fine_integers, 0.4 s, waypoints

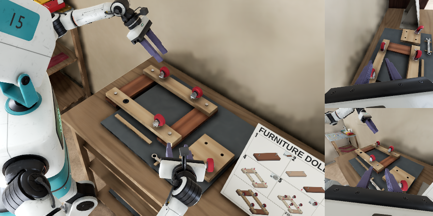R 497 -131 191, 21 86 -47, 94 -31 -14, 46. L 582 323 226, 54 -38 -75, -58 -82 0, 48. Base. Camera 250 -740 1076, 21 66 -73, 96 -29 1
49700,-13144,19110,-18519,-12290,-9834,4580,58182,32306,22610,26268,-8338,9982,4769,0,0,0

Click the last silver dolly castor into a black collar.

61106,-17851,11640,-21209,-14828,-8334,4580,58184,32304,22603,26251,-8340,9979,4769,-1,-2,4
